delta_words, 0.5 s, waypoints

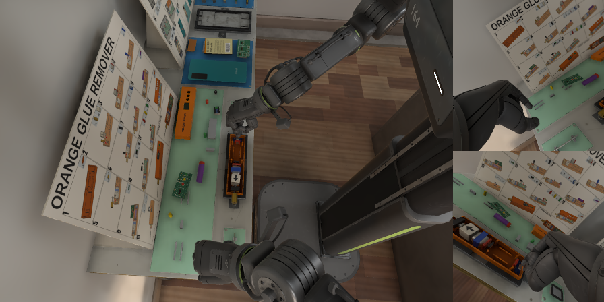R 46 648 377, -1 99 -13, -99 0 10, 0, tips 18 37 68, 14 40 105, 5 37 63, -9 34 56, -19 33 50. L -9 559 78, 1 98 21, 100 1 -6, 9, tips 12 -24 105, 13 -55 105, 6 -36 62, -8 -34 55, -18 -32 50. Base. Camera 687, 2 89 45, 100 -2 0

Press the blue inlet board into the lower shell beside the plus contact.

R down 4 tipaway 0t500500500i500501500m499500499r500500501l500500500 L right 0 tipaway 0 open 1t500500500i500501500m500500500r500500499l500500500 B500500500
